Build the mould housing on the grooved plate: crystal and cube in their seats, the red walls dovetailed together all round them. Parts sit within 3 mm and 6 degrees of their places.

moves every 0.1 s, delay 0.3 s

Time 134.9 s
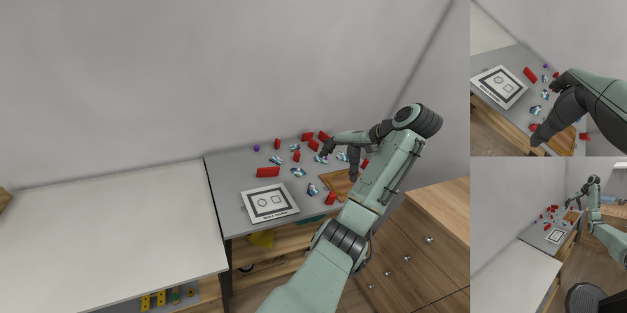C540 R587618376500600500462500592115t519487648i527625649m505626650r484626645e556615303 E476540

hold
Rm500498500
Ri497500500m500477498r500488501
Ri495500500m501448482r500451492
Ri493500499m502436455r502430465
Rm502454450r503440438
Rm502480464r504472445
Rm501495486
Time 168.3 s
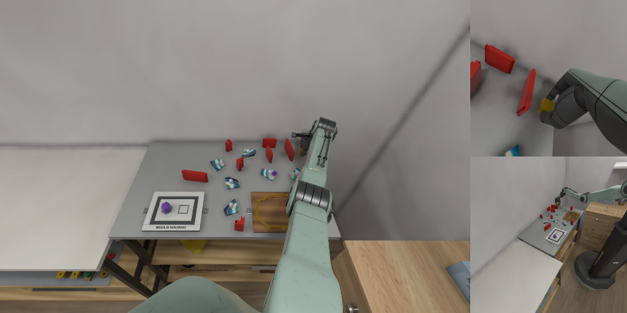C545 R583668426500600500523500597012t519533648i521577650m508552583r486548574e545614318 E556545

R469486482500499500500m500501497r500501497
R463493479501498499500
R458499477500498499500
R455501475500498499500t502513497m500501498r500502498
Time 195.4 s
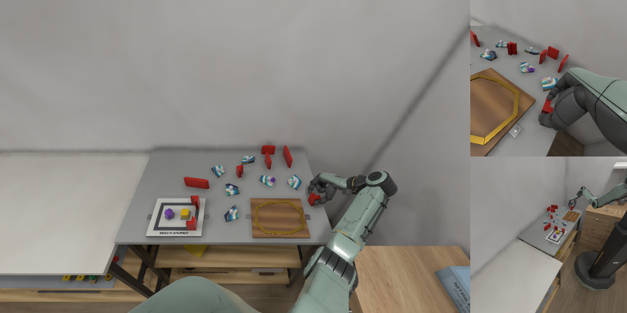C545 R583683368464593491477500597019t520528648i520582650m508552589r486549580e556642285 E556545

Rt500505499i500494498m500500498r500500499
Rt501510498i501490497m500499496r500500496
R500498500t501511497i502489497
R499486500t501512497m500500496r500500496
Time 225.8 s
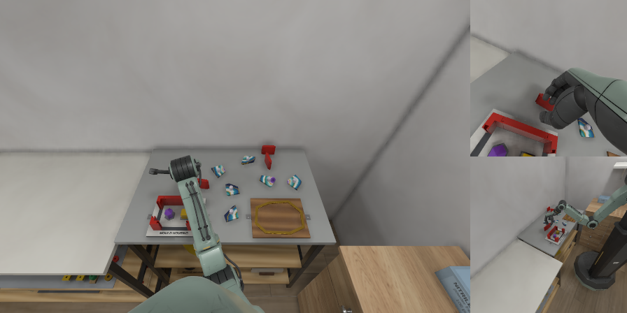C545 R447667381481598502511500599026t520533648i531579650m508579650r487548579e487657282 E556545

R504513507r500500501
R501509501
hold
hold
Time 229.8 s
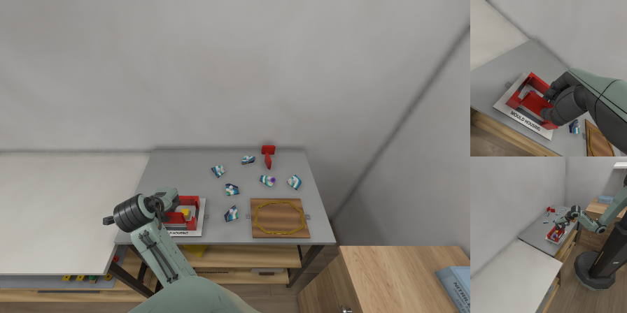C545 R438664340505600500503500600009t520540649i531568650m509568650r487552568e482663262 E556545

R500500499502498499500
R500501499504497498500
R500502500
R500502500
R500503500
R500504500
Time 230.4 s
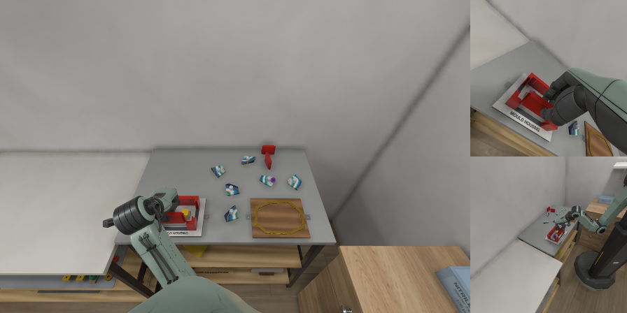C545 R438664340506600503500497600009t520540649i531568650m509568650r487552568e483664260 E556545

hold
R500501499
R501502500500500503500
R502503500500500505500
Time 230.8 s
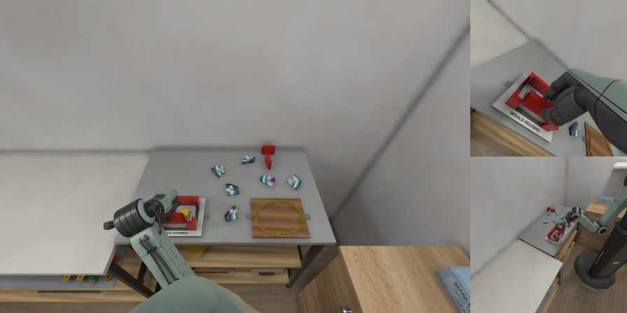C545 R438666340507600503500497600009t520540649i531568650m509568650r487552568e484664259 E556545

hold
hold
hold
Rm498490495r500500499
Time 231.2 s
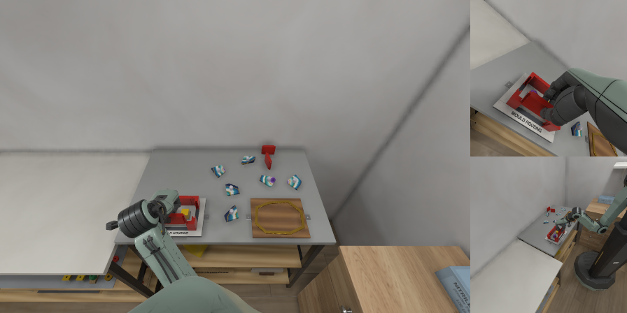C545 R438667340503600503500497600009t520540649i531568650m509568650r487552568e485665258 E556545

hold
R501500500
hold
hold
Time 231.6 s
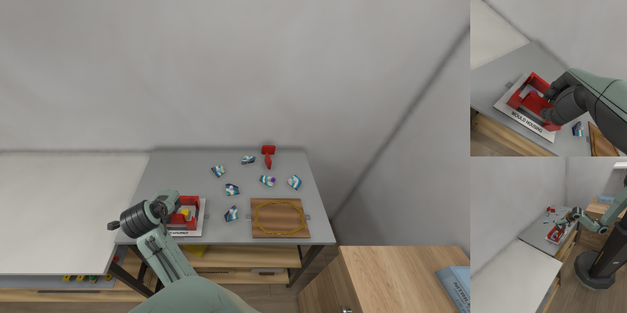C545 R438667340502600504500496600009t520540649i531568650m509568650r487552568e486665258 E556545

hold
R500507500
R500515500500499501500
R500519499
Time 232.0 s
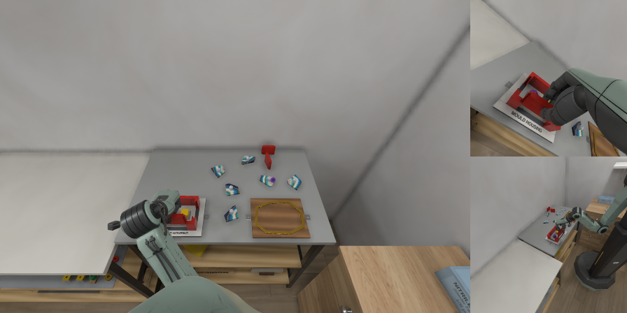C545 R438667340502600504500496600009t520540649i531568650m507567650r487552567e486665258 E556545

R501519499
R500518500
R500516500
R500511500
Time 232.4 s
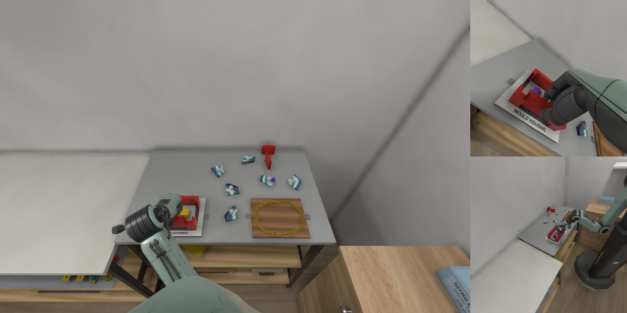C545 R438674340501600503499497600009t520540649i531568650m507567650r487552567e488666255 E556545

R500507500
R501504500
hold
Rt500517494
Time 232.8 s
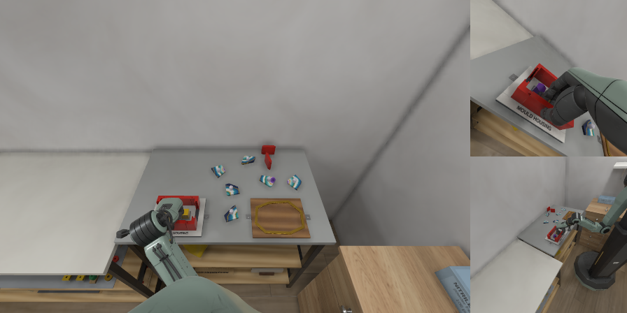C545 R438680340501600503499497600009t520540649i531568650m507567650r487552567e491667252 E556545

hold
Rt500513496i499494498m500493496
Rt500504499i500498499m500497499
Rt501500500i500501500m500501500
Rt500499500
Ri500501500m500501500
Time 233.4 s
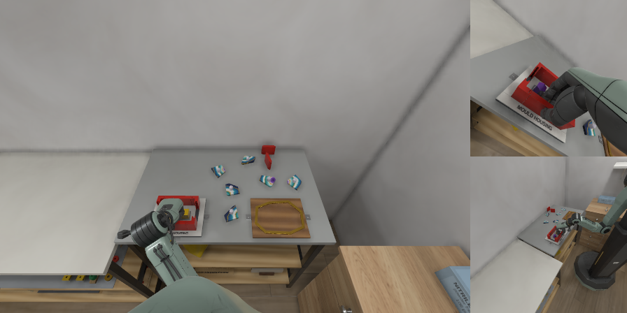C545 R438680340501600504499496600009t519540648i531568650m507567650r487552567e491667252 E556545

Rt500499500i500501500m500501500
R500498500t500497500i500503500m500503500
R500487500t500493500i500508500m500509500r500499504
R501476501i500508500r500498506
R507472506500503500500t500497500r500499506
R515475513500506501500t500501500r500499507
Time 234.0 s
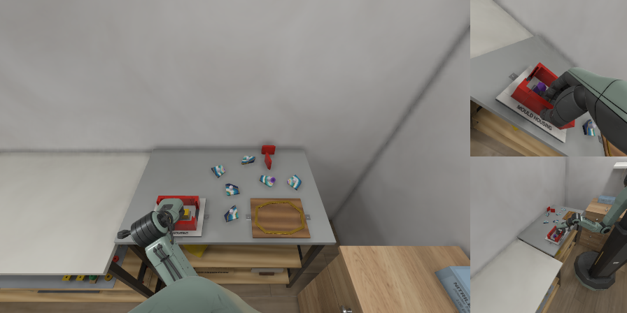C545 R438680340501600504499497600014t520537649i531571650m508570650r487552567e491667252 E556545

R527482522500510502500m501501500r500499506
R537489530501514502500r500499505
R541494534502516502500
R542498534502516502500
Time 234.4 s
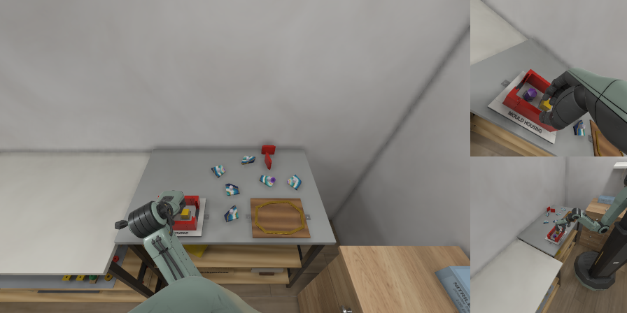C545 R442669343501600504504496600027t520532649i531578650m508578650r487550574e488666258 E556545

R542500534502516502500
R542500535502516502500
R542500535502516502500
R542500535502516502500
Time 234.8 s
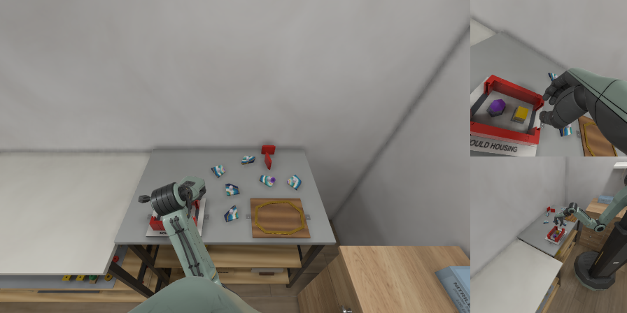C545 R459666356498600506526495596027t520533649i531579650m508579650r487549579e490664264 E556545

R542500534502517501500
R542500534502517501500
R542500535502516502500
R542500535502516502500
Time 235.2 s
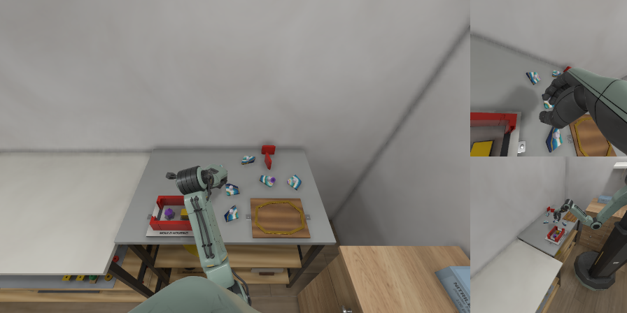C545 R477666371495600508548495587027t520533649i531579650m508579650r487549579e493662273 E556545

R542500534502516502500
R542500534502516502500
R542500535503517502500
R542500535503517501500
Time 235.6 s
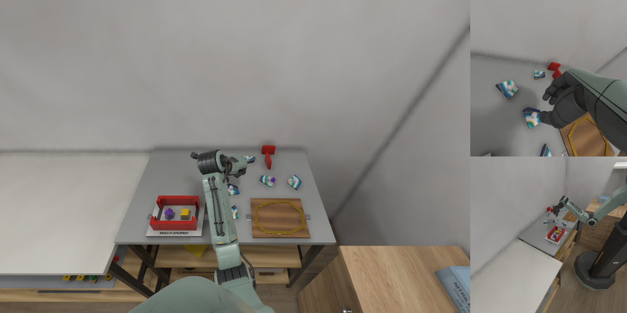C545 R496666386494599511569496573027t520533649i531579650m508579650r487549579e496657284 E556545

R542500535502516501500
R542500535502516502500
R541501535502516502500
R540503533502516502500
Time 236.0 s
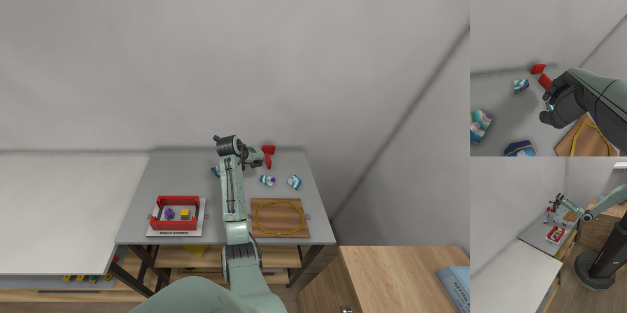C545 R515666401494599515585497553027t520533649i531579650m508579650r487549579e501650296 E556545

R536506530503514501500
R530509525502511501500
R518512516501507501500
R508513508501504500500
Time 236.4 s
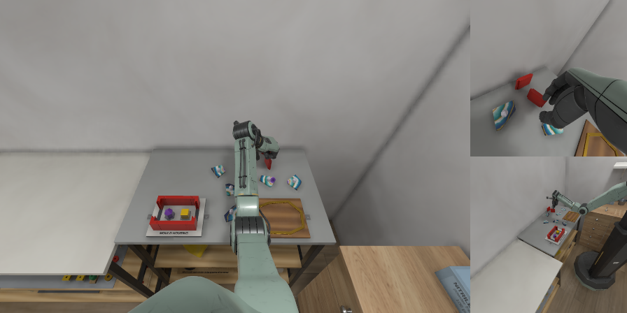C545 R534667416494598518595500531027t520533649i531579650m509579650r487549579e508637310 E556545

R502509502
hold
R499500500501500500500
hold
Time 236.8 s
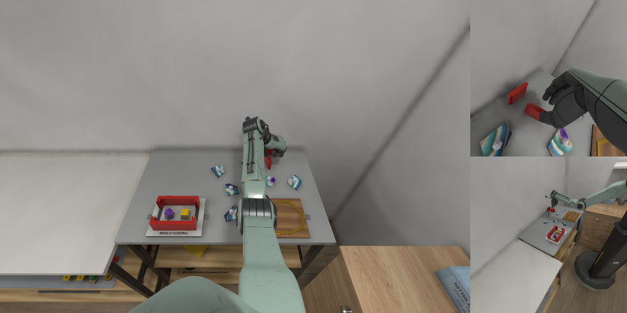C545 R543672423495598519598501520027t520533649i531579650m509579650r487549579e511629317 E556545

R499502501
R499512503
R498522505t500502500i500497500m500497500
R498523505t500505500i500494500m500494500
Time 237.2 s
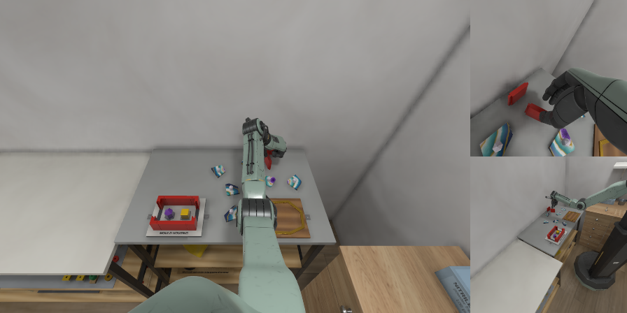C545 R543672424496598520598500519027t520533649i531579650m509579650r487549579e511629317 E556545

R499517504i500494500
R500509501t500505500i500494500m500494500
R500503500t500504500i500494500m500494500
Rt500504500i500494500m500494500
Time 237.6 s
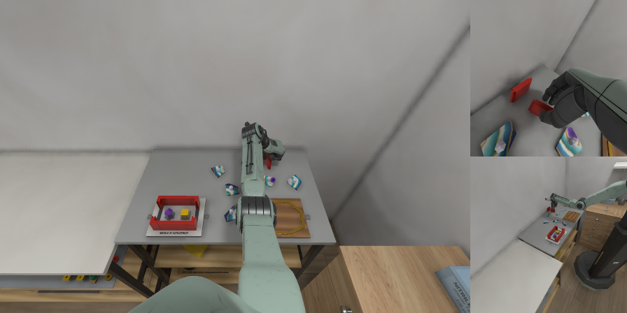C545 R543680426495598520598500520022t520535649i531576650m509576650r487549579e511627318 E556545

Rt499500500m500497500
Rt500507498i499496498m499497498
Rt501514495i498494497m499495496r500500496
Rt502520494i498493497m499492496
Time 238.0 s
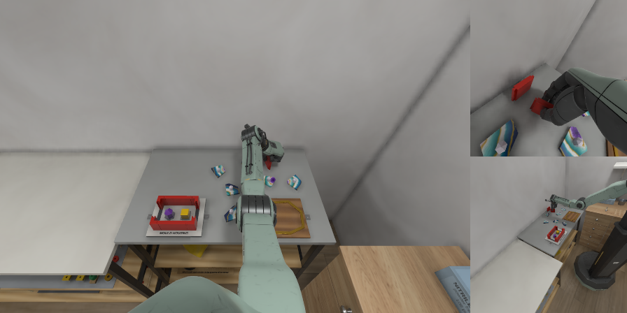C545 R542682426496598521598500520011t520539649i531569651m509570651r487549579e511627318 E556545

Rt502518494
R500497500i499491497r500500497
R499486499r500500497
R498474499500498500500r500500497
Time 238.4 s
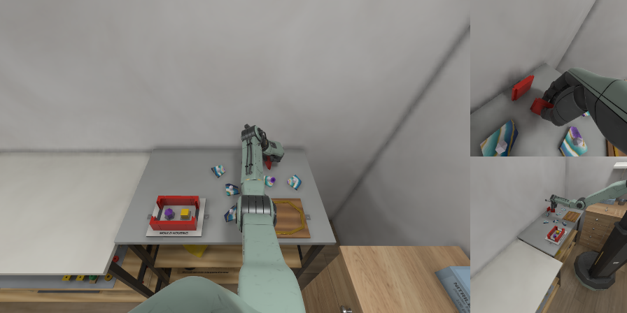C545 R542683426496598521598500520009t519541648i531568650m508569650r487549576e511627318 E556545

R493465495500495500500r500501497
R487462491500491500500
R481467488500487500500m499491496r500501497
R477475486499484500500
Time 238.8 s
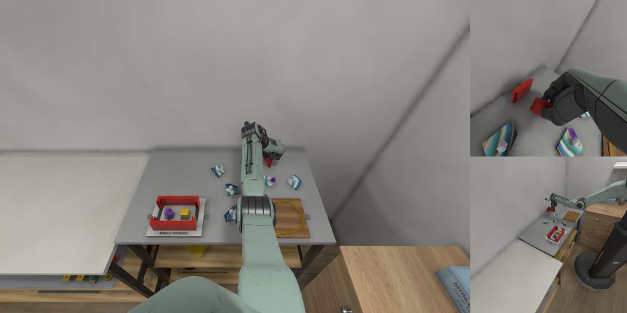C545 R542677426495598521598500521009t519541648i531568650m508569650r487549573e511628318 E556545

R474484484499482500500r500501497
R473491484499481500500
R473496483499481500500
R473498484499481500500
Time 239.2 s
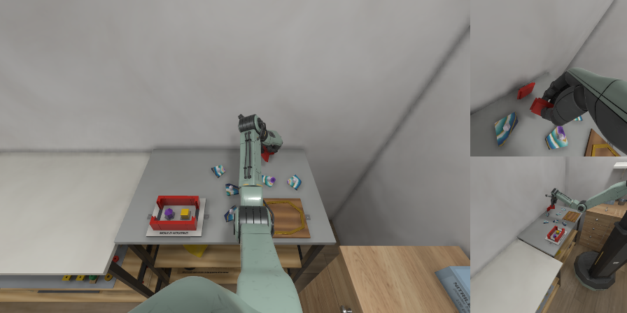C545 R534663421492598520592500538009t519541648i531568650m508569650r487550569e509634313 E556545

R474500484499481500500
R474500484499481500500
R474500484500481500500
R474500484500481500500
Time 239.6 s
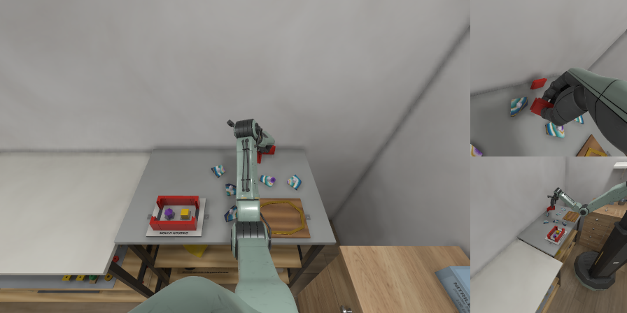C545 R522660414488598516578500563009t519541648i531568650m508569650r487551567e507642305 E556545

R473500484499482500500
R473500484499482500500
R473500484499481500500
R474500484499481501500
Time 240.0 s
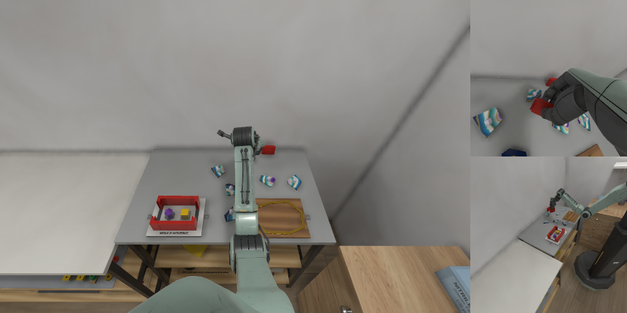C545 R510660407485598511557499582009t519541648i531568650m508569650r487551567e506648299 E556545

R474500484500482501500
R474500484500482500500
R474500484499481500500
R473500484499481500500
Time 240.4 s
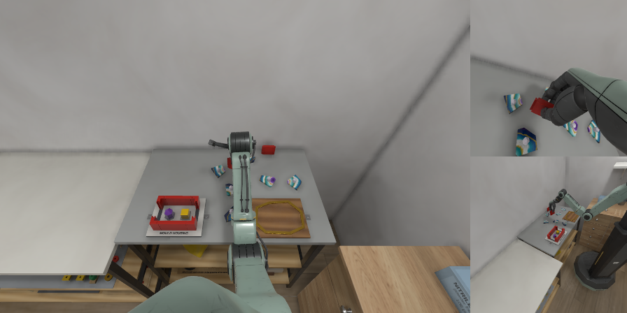C545 R498660400483598506531500595009t519541648i531568650m508569650r487551567e505651294 E556545

R473500484500482500500
R474499484500482500500
R474499484499482500500
R473500485499481500500
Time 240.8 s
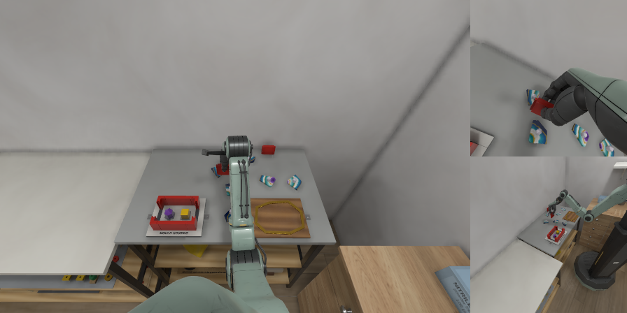C545 R486660393483599501503500600009t519541648i531568650m508569650r487551567e503653291 E556545

R473500485500481500500
R473499484500482500500
R473500483500482500500
R473500484500482500500
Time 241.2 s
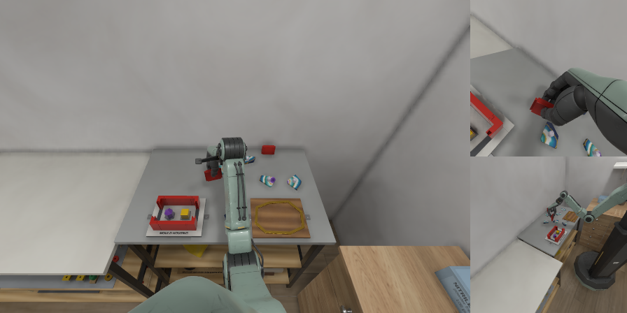C545 R474660386484599496475500597009t519541648i531568650m508569650r487551567e501654290 E556545

R473500484500482500500i497490496m500491496r500501500
R473499484499481500500
R473499484499481500500
R473499484500482501500
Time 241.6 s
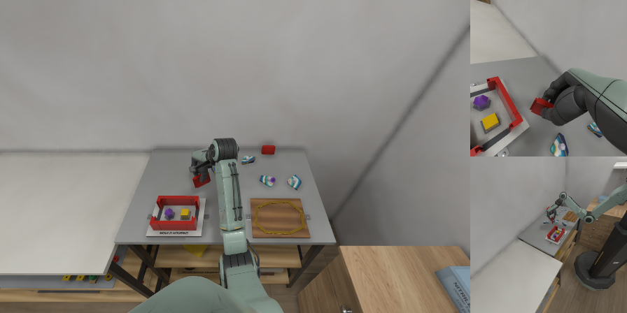C545 R462660379487599492450500586009t519541648i531568650m508569650r487551567e499654290 E556545

R473500484500482501500
R473500484500482500500
R473500484500482500500
R473499484500481500500
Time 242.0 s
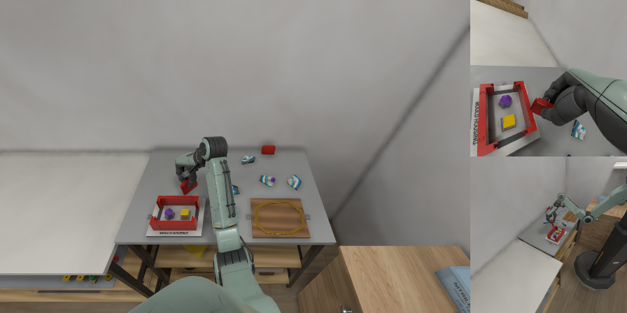C545 R450660372490599489427500569009t519541648i530568650m508569650r487552567e495652291 E556545

R473500483500481500500
R473500483500482500500
R473500484500482500500
R473501484501482501500
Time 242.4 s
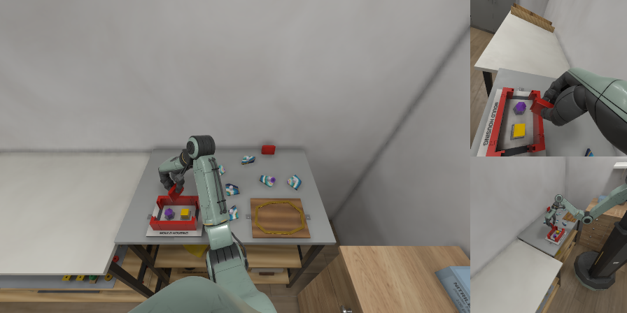C545 R438660365494599487411501545009t519541648i530568650m508569650r487552567e490650293 E556545

R476503485500484501500
R479504487500486500500
R486506491500490500500
R492509495500495501500
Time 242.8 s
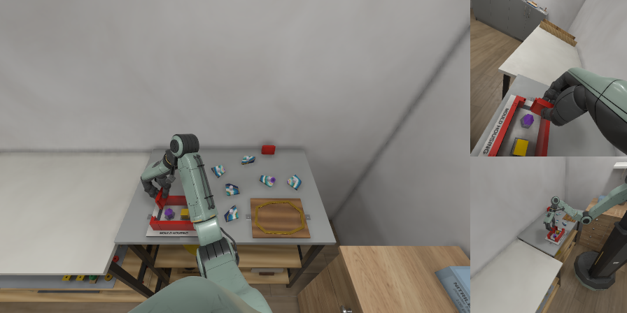C545 R426660358498599487402500518009t519541648i530568650m508569650r487552567e484647295 E556545

R497507498500498501500
hold
hold
hold
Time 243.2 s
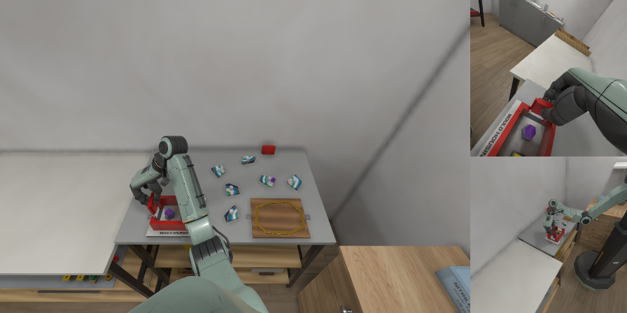C545 R419663354500599487400500503009t519541648i530568650m508569650r487552567e480646295 E556545

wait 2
R500501499501500501500
R500502498501500503500
hold
R500501500
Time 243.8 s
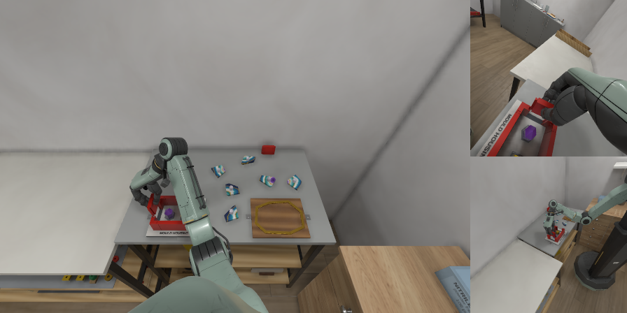C545 R419664353500599487400500502009t519541648i530568650m508569650r487552567e480646295 E556545

R500503501
R500504500
R500503499i499491497
hold
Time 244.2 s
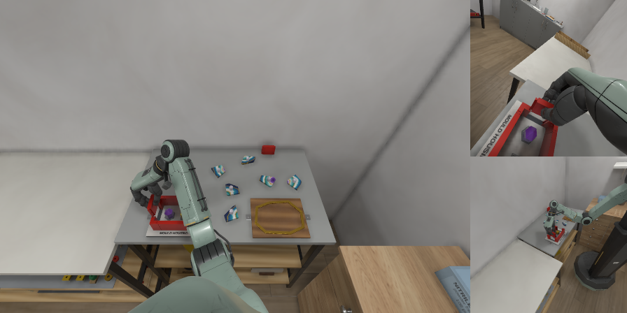C545 R419665353497599487400497502009t519541648i530568650m508569650r487552567e481648294 E556545

R500502501496500500500
R500503504492500500500
hold
hold
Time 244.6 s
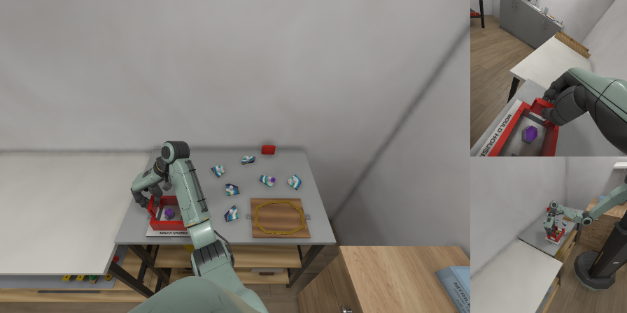C545 R419666353497599487400497502009t519541648i531568650m508569650r487552567e481648293 E556545

hold
hold
hold
hold
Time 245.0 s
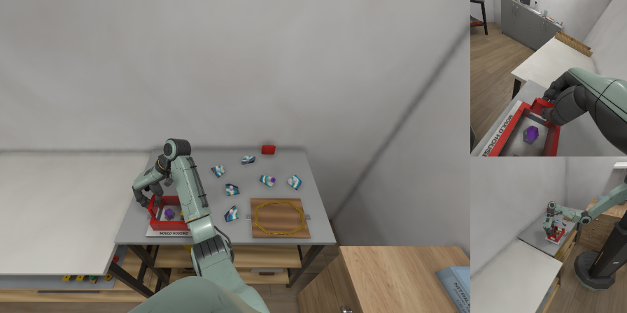C545 R419667354497598480400497502009t519541648i531568650m508569650r487552567e481646296 E556545

hold
hold
hold
R501507500
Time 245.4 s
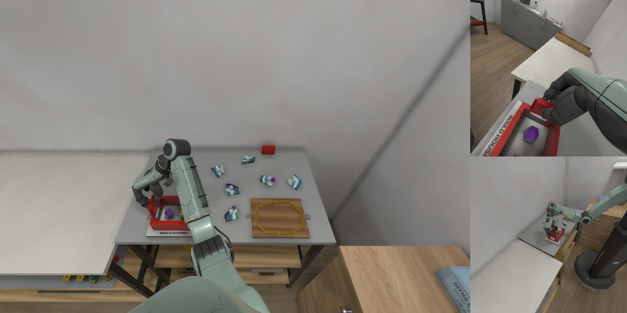C545 R419667354497598481400497502009t519541648i531568650m508569650r487552567e481646296 E556545

R501515501499501500500
R501519501
R500519500
R500518500500500501500
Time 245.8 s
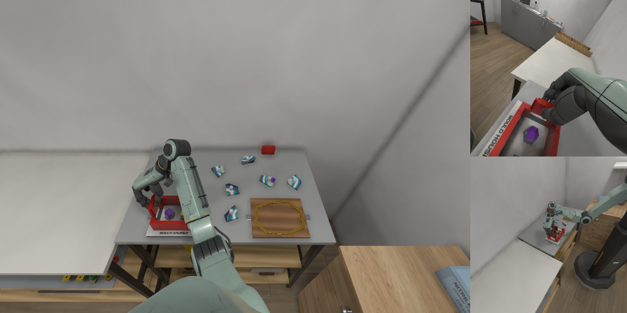C545 R419668354497598481400497503009t519541648i531568650m508569650r487552567e481646296 E556545

R501515500
R501511500
R500508500
R500504500
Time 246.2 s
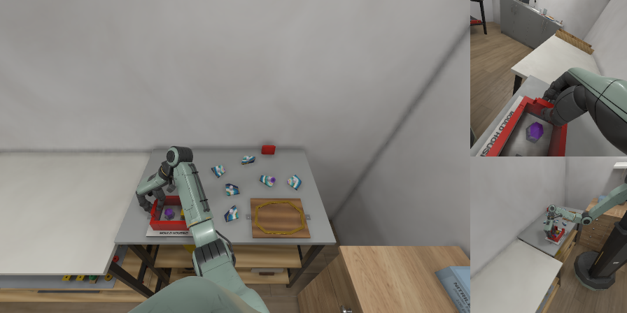C545 R419677354496598479400497503009t519541648i531568650m508569650r487552567e482648294 E556545

hold
hold
R501500500
R501501500
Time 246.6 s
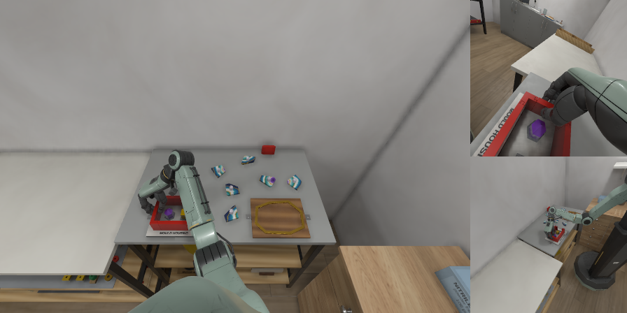C545 R419680354496598479400496503009t519541648i531568650m508569650r487552567e483649293 E556545

R501502500
R501502500
hold
hold
R501502500500501500500t501508498i499495499m500495498
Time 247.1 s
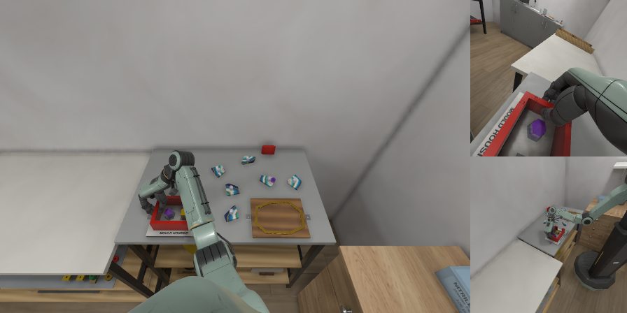C545 R419681354496598480400496503009t520541648i531568650m508569650r487552567e483649293 E556545

Rt499500500i500499500m500499500
Rt500499500i500501500m500501500
hold
Rt500499500i500501500m500501500
R500499499i500501500m500501500
R500487499t500495500i500505500m500505500r500500501
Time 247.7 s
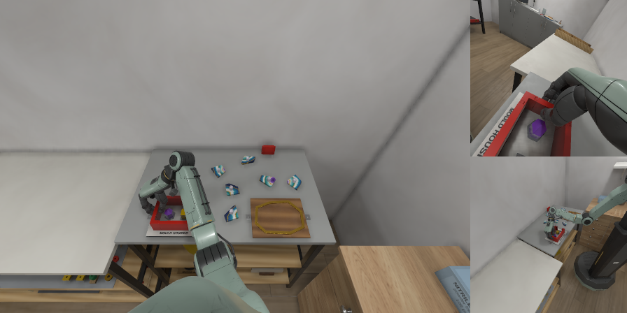C545 R419681354495598480400496504011t519539649i531570651m508570650r487552567e483649293 E556545

R501473501t500493500i500509499m499510499r500498505
R508466506501503500500i500507499m500507499r500497508
R517468512501506500500t500498500r500497508
R529476521503510501500r500499506
